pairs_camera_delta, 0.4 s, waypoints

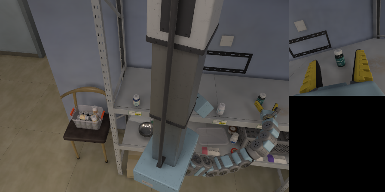R 803 47 1533, 23 -68 70, 97 16 -17, 92. Base. Camera 2171, 0 -72 -70

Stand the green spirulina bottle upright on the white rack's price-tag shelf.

done
